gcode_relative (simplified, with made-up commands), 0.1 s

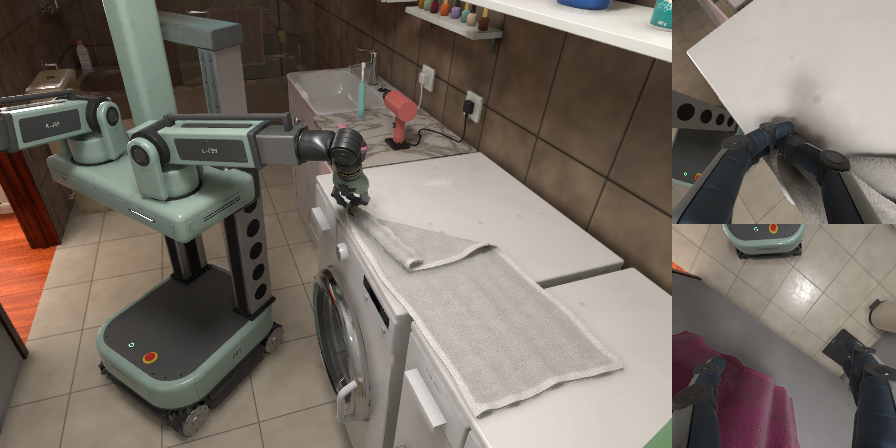R 664 85 927, 0 0 -100, 0 100 0, 126, tips 0 -75 146, 12 74 147, -12 74 147. L -160 609 881, -46 -17 -87, -14 98 -12, 0, tips 0 -3 142, 12 3 144, -12 -15 146. Camera 695 1103 1497, -69 -44 -57, -54 84 1

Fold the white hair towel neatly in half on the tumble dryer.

T2 G91 G1 X0.0 Y0.0 Z0.0 A0.0 B0.0 C0.0 S25.0
T2 M100 (thumb) 0.0 10.3 1.2
T2 M100 (index) 0.0 -5.7 0.8
T2 M100 (middle) 0.0 -6.5 1.2
